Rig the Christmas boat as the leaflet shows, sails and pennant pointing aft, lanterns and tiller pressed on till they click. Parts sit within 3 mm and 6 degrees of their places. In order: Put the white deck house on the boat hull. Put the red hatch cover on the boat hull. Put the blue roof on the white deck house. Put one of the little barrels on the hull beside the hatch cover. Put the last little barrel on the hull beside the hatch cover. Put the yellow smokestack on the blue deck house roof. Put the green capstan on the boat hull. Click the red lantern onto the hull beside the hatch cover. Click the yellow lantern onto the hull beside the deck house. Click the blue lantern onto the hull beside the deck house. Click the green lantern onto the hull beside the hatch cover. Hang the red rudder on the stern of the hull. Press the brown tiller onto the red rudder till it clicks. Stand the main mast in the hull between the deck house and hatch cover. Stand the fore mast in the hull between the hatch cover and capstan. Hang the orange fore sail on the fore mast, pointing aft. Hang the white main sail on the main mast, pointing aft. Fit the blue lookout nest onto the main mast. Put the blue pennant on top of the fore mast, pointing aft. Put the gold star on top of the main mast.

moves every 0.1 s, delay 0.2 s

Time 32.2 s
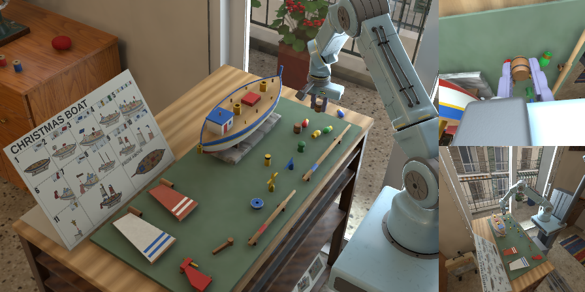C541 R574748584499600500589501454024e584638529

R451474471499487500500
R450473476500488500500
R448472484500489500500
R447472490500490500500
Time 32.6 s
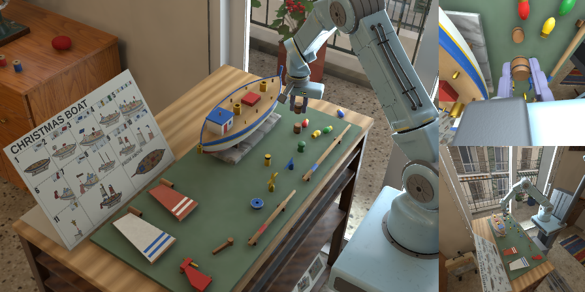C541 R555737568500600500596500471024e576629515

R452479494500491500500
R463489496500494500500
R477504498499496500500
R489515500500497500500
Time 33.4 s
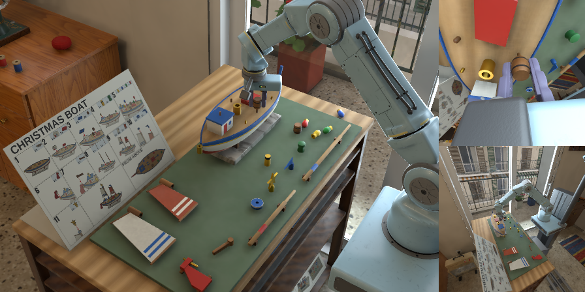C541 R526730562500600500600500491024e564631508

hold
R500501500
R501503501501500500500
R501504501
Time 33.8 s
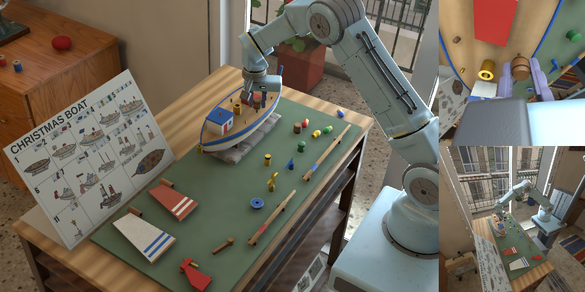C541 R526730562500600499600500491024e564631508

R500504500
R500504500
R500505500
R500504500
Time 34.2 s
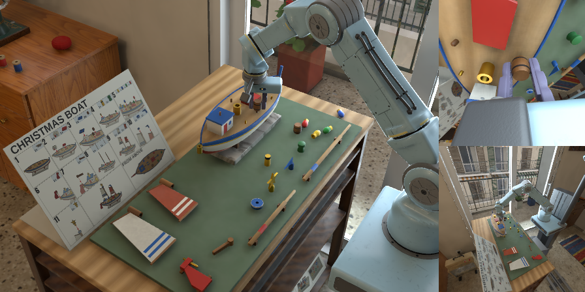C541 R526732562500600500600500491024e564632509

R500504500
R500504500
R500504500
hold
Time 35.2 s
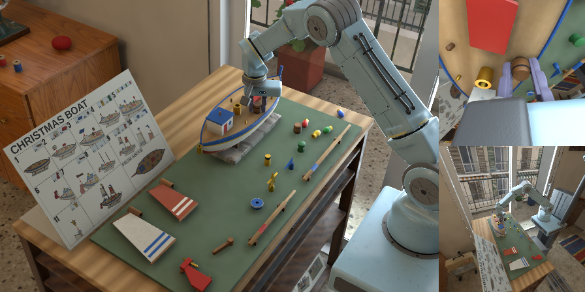C541 R526734562500600500600500490024e563633509

R498497500
R499489500
R501479500e509490496
R506475501500498500500
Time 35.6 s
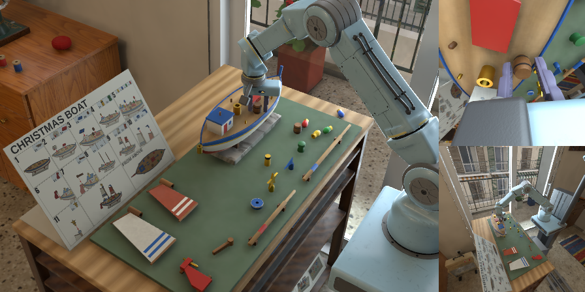C541 R525733562500600500600500491033e563633509

R515479504500497500500
R526493507500495500500
R536509509500493500500
R544519511499491500500
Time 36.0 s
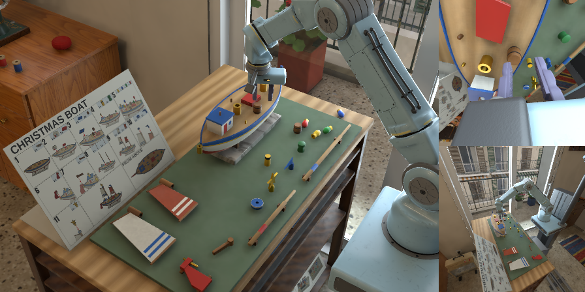C541 R530724564499600501600501494033e568628508

R547522512499490500500
R543524511500491500500
R535527508500492500500
R524533505500494499500
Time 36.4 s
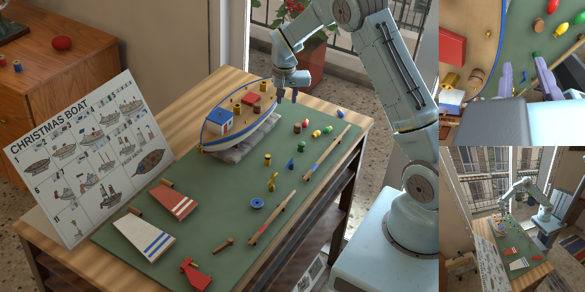C541 R549732569499600500600501508033e577627514

R513537503500496499500
R505534501500498500500
R502524501
R501513500
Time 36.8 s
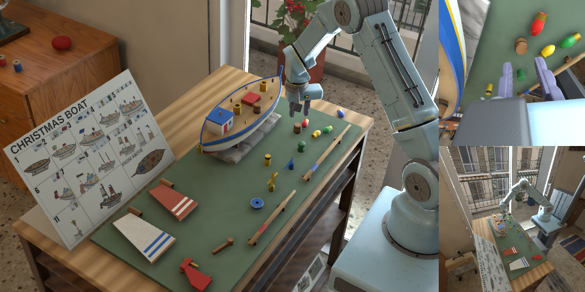C541 R558747571500600499599500516033e581633522

R499504500
hold
hold
R500508500
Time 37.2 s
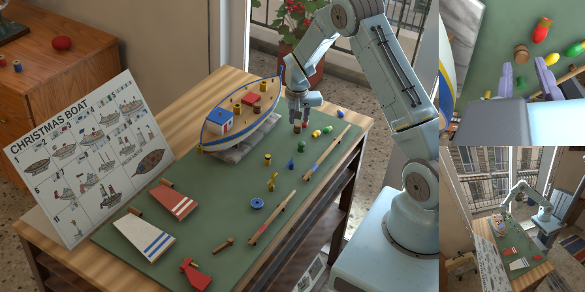C541 R558751571500600500599501516033e580636525

R501515500
R501518500
R500515500
R501511500
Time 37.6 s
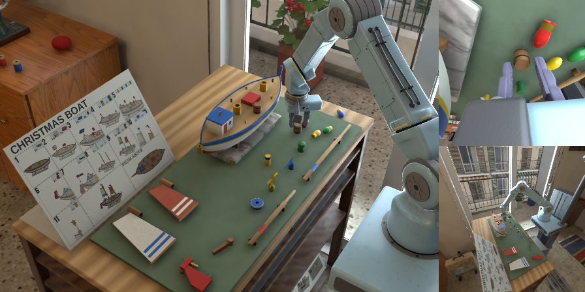C541 R558756571500600500599500516033e579639527

R502507501
hold
hold
R500500500500500500481
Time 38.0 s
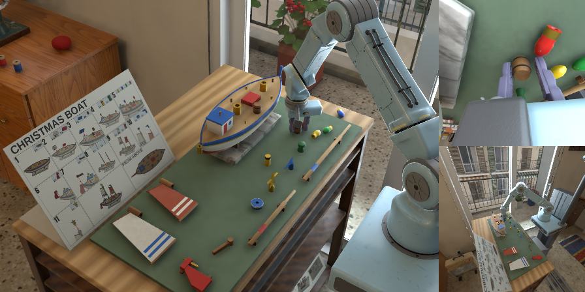C541 R559760571500600500599500516033e578642529

hold
hold
hold
hold
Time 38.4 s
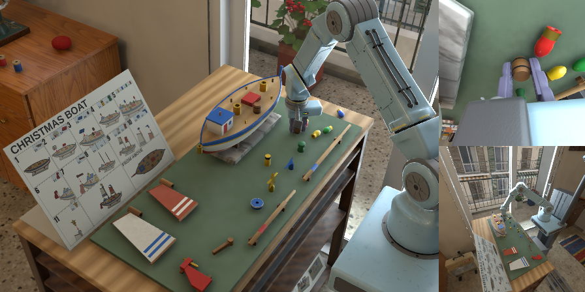C541 R559760571500600500599500516025e579642529

hold
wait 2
R499488500500499500500
R498474500500497500500
R493461500500493500500
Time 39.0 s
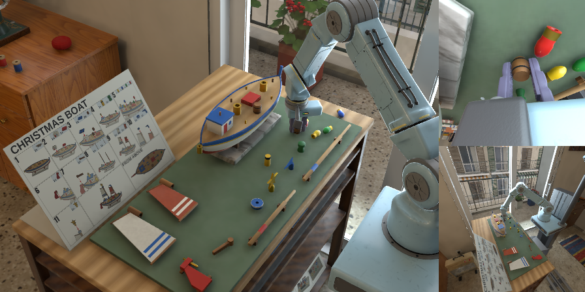C541 R559760571500600499599500516024e579642529

R487454501500488500500
R480451501500484500500
R475453501500482500500
R468461501500482500500
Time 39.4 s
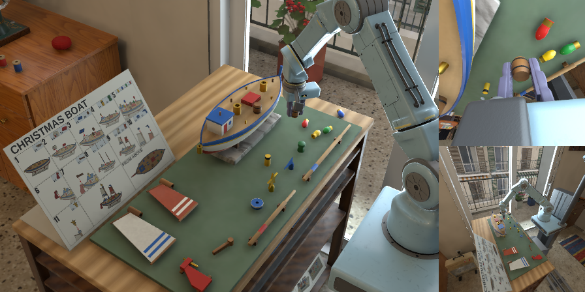C541 R555742571499600500596501529024e581633523

R462469502500482500500
R457481503500482500500
R451490503500481500500
R448496503500482500500
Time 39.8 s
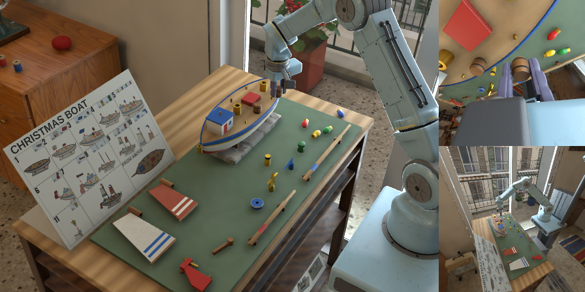C541 R540726572499600500584500555024e580628517

R446497502500483500500
R453501502500486500500
R462504502501489501500
R476512501501492501500
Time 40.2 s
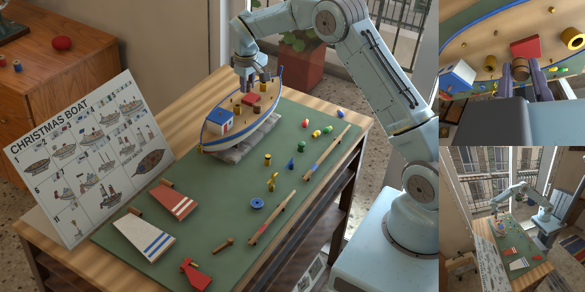C541 R517724573500600500566500575024e569637519

R490518500500495500500
R497514501
R499505501
hold
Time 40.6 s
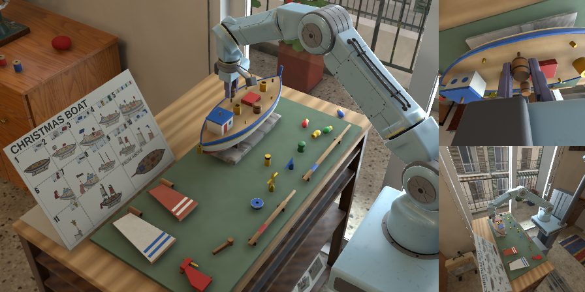C541 R508729573500600500558500582024e563645521

hold
hold
R501501500
R501503500
R501504500
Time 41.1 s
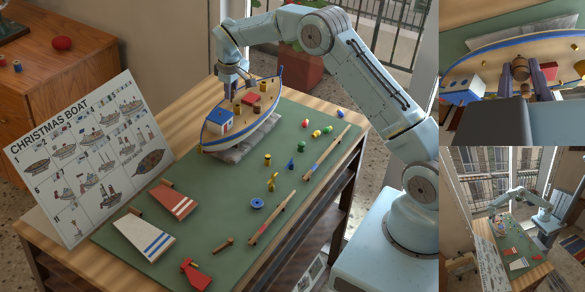C541 R508730573500600500558500581024e562646521

R500504500
R500504500
R500505500
R500505500
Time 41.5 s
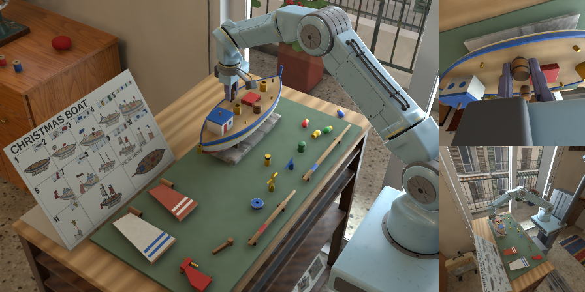C541 R508731573500600500558500581024e562647521

R500505500
R500504500
R500504500
hold
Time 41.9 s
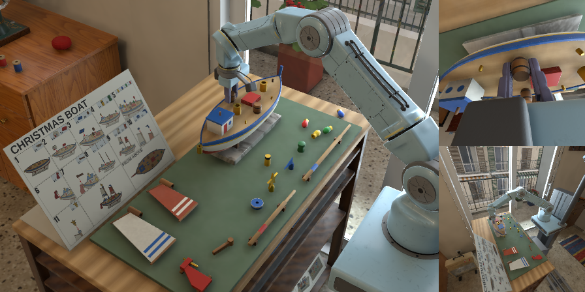C541 R508733573500600500558500581024e562648522

hold
R500500500500500500510
R499500500500500500508
R499499499
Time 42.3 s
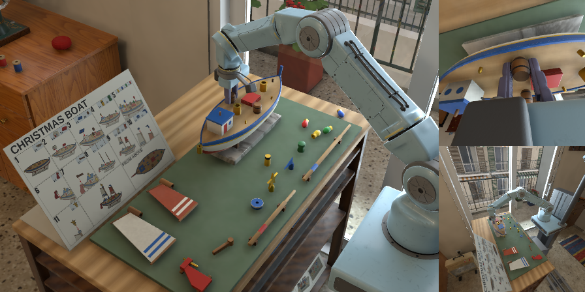C541 R508734573500600500558500581024e562648522

R499497498
R499488498
R500479498
R504473494
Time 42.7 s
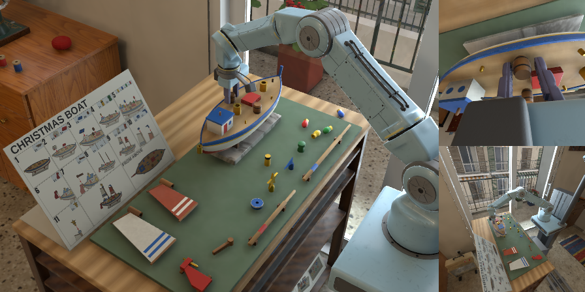C541 R508733573500600500558500581032e561648521

R509474487
R516486475500501500500
R522499464500501500493
R527503456500501500500
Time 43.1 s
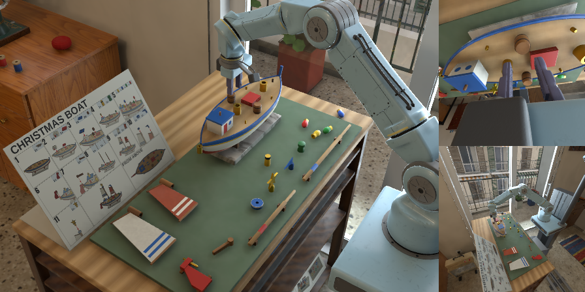C541 R511722568499600500558500581032e564640518

R530503453
R528508454499501499500
R525515459499502499500
R521526467
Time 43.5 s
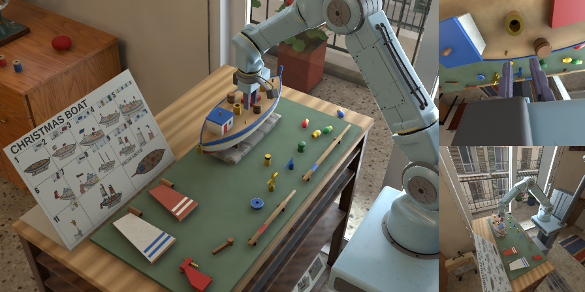C541 R523724549499600501560500580025e572625507

R518535473500501500500
R514541478
R510542483500501500500
R506536490
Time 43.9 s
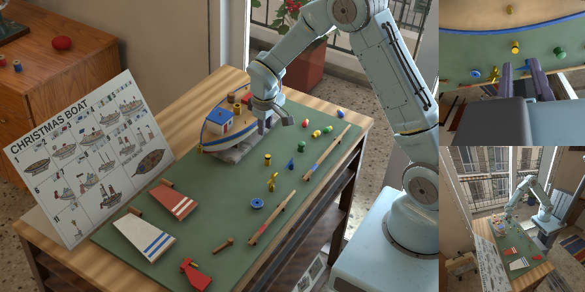C541 R532737535500600500561500579025e573621503

R502526496
R501514499
hold
hold
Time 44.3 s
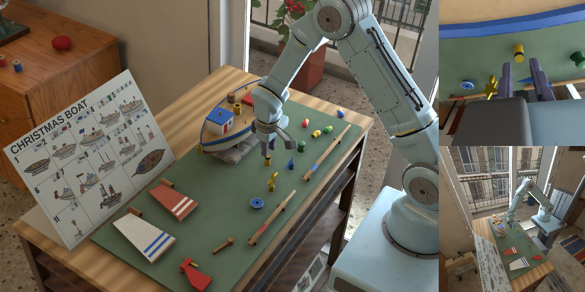C541 R534751531500600500562500578025e567628506

R500507501
R500515501499501499500
R500518501
R500517501
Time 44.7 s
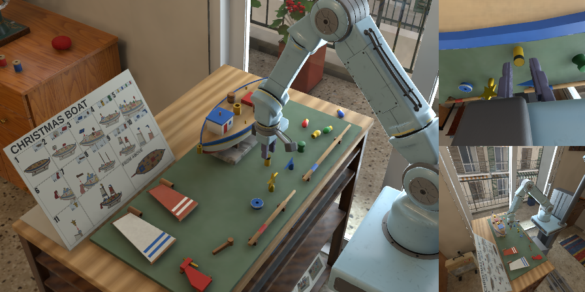C541 R534753531500600500562500578025e566629507

R501512501
R501507501
R502503501
hold
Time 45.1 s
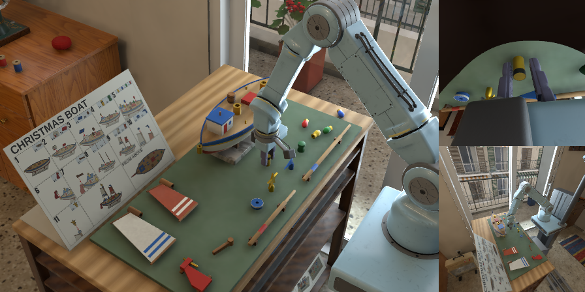C541 R535759532501600499563500578025e563634510

R500500500
R499500500500500500482
hold
R500500500
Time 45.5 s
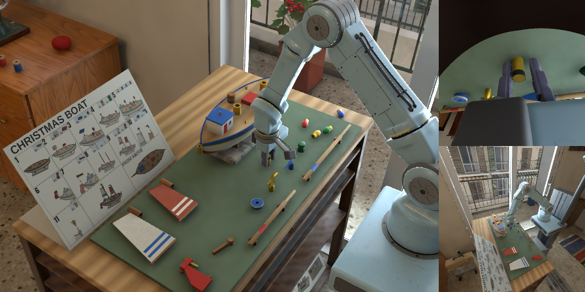C541 R535760532501600499563500578025e563635511

hold
hold
hold
R500487499501500501500
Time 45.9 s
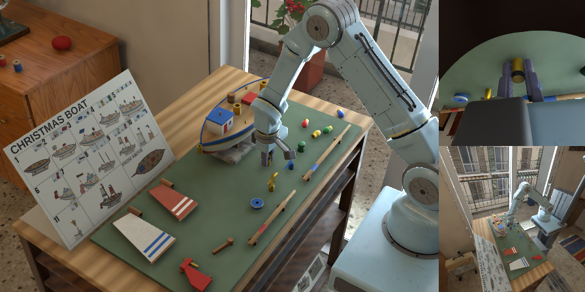C541 R535760532501600499563500578016e563635511

R499474498501499501500
R498464494
R494459491499499500500e518473483
R485455493e516477483
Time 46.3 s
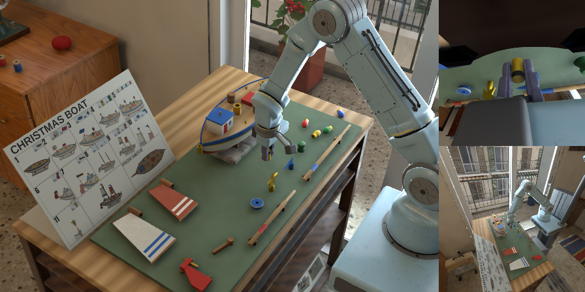C541 R535752531500600500562500578016e565631508

R475455499499499500500
R465454505499498499500
R460453511499498499500
R458457516499498500500
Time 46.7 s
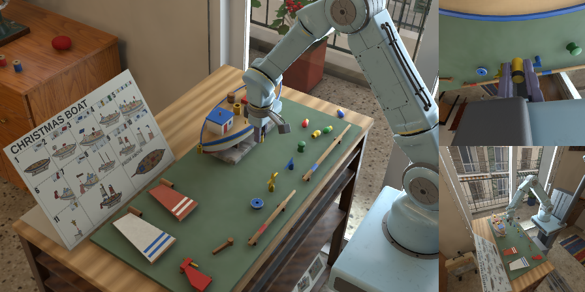C541 R526732530500600499561501579016e571621501

R456461520
R460475522499499500500
R468490521
R480508515
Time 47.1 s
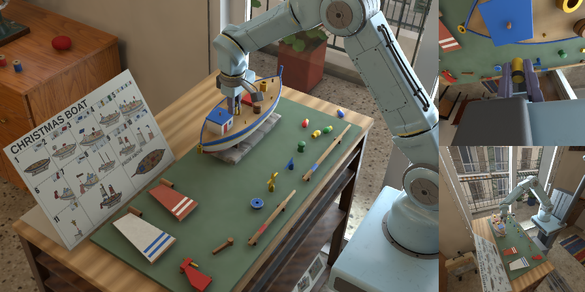C541 R508714537500600498559501581016e568621499

R490518507
R497514502
R500505501
R501500500500499500500
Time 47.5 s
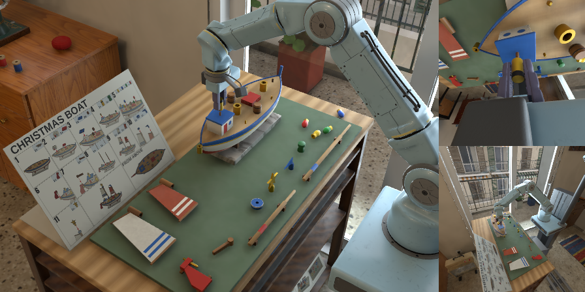C541 R500717542501600497559502581016e562629503

hold
hold
R500501500
R500502501500501501500
R500503501
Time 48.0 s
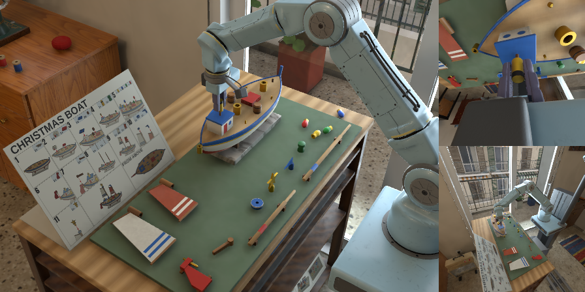C541 R501718542500600498558502582016e562630503

R500504500500500501500
R500505499
R500504500
R500504500
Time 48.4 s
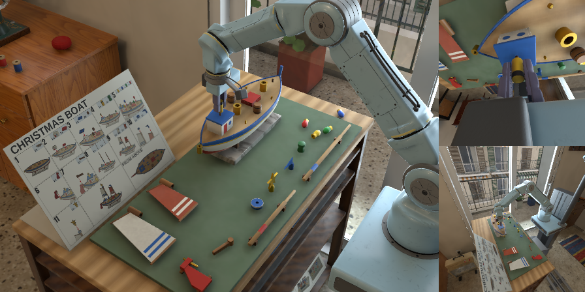C541 R500719542499600497558503581016e562630504

R500504500
R500504500
R500505500
R500505500
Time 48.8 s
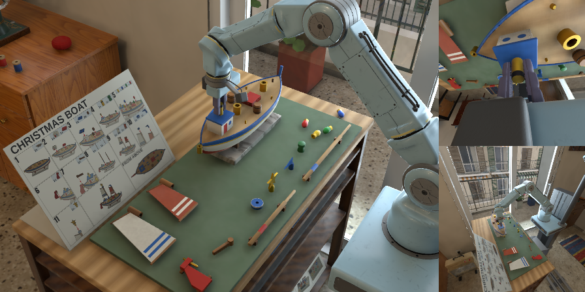C541 R501721542499600497558503581016e561631504

hold
hold
R500501500500500500510
R499500500500500500508
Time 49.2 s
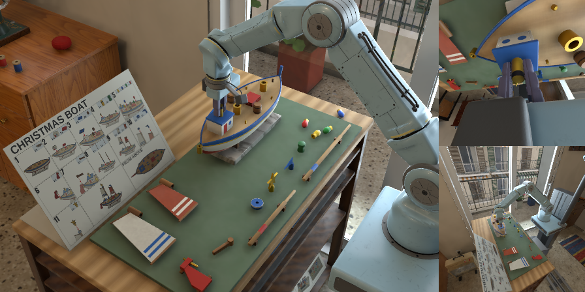C541 R501722542499600498558502581016e561631505

R499500499
R499497498
R499487498
R501477500
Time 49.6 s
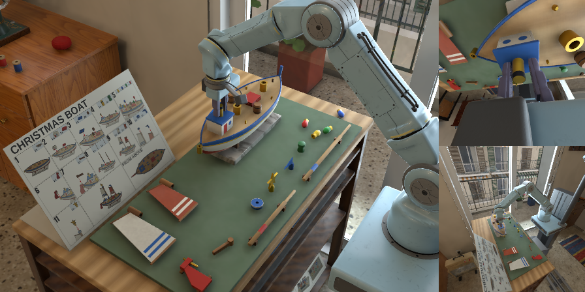C541 R500722542499600498558502581024e561631504

R509476501
R519483501
R531500502
R542517504501500500506
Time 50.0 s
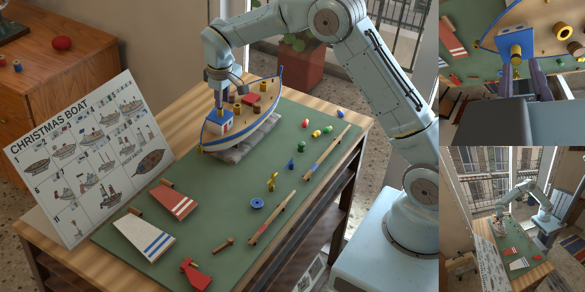C541 R503714541499600498558502581024e563627502

R551527505
R556530504
R556531504
R556531505501499499500
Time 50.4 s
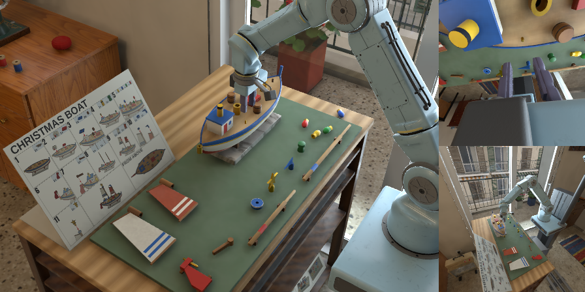C541 R522721543499600499558502581030e572622503

R556531504
R554531504
R547532504
R537532503
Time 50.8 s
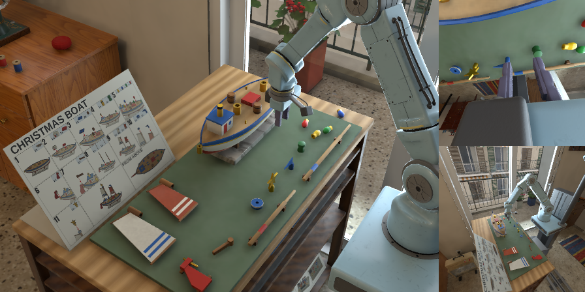C541 R547735545500600500558501582030e581620508

R521528501
R509525500
R502515500
hold
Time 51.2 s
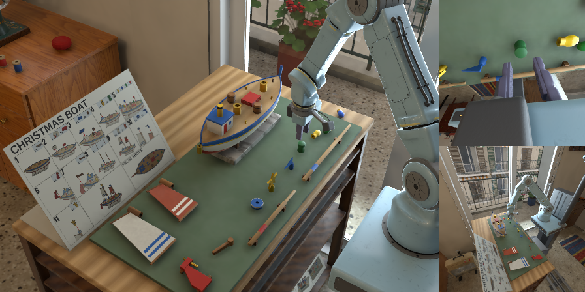C541 R560748546499600499558501582030e585624516

R500499500501500500500
hold
hold
R500508501
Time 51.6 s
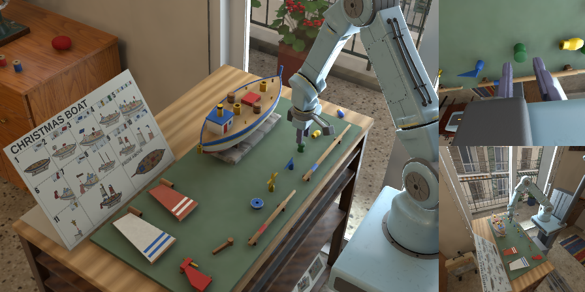C541 R560751546500600500558500582030e584627518

R500515502
R500518501
R500515500500501500500
R501511501
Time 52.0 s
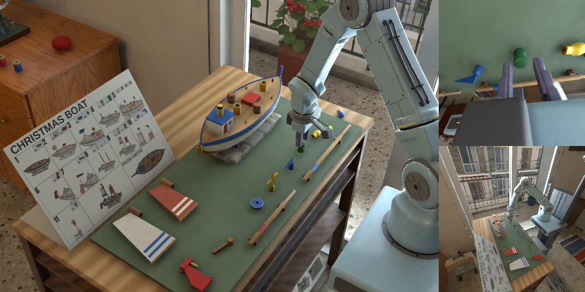C541 R560755547500600500558500582030e583629520

R501507502
hold
hold
R500500500500500500480
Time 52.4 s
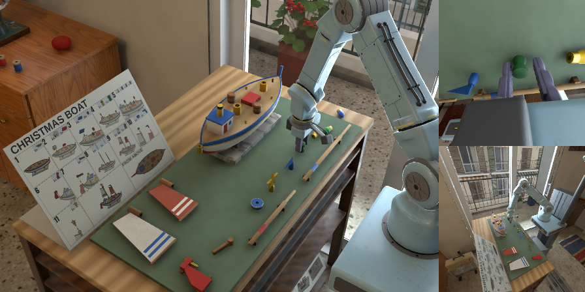C541 R561759547500600500558500581030e581633522

hold
hold
hold
hold
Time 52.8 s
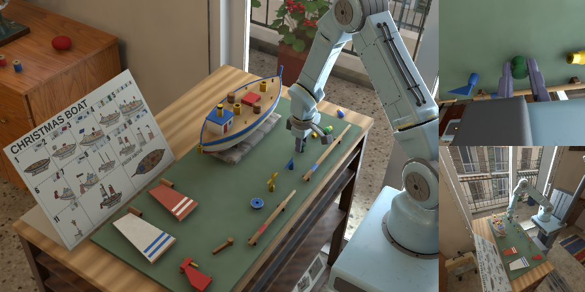C541 R561759547500600500558500581021e581633523

hold
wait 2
R500488500
R500475500500499500500
R500465503
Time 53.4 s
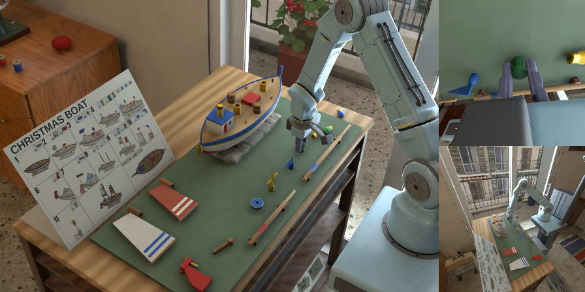C541 R561759547500600500558500581020e581633523

R497461509
R493464520
R489471532
R485477543
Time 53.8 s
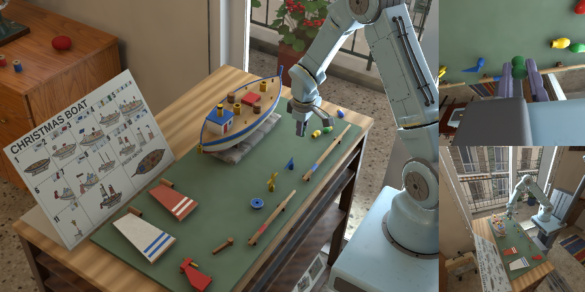C541 R560743550500600500558500582020e586624516

R482479551
R481480555
R481481555
R482481552501501500500
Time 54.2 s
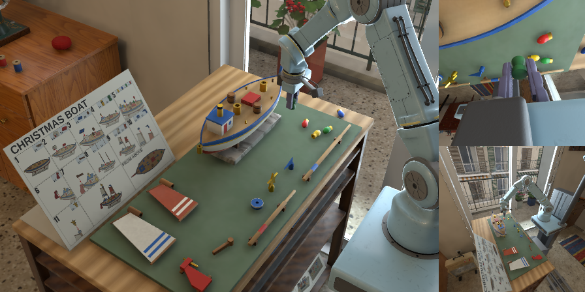C541 R553733570500600500558500582020e588626519

R483482550
R485488542
R487496535
R491507523
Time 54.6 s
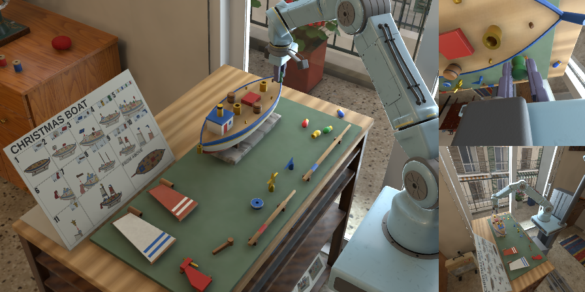C541 R545725592500600500558500581020e584637528

R496517512
R499514504
hold
hold
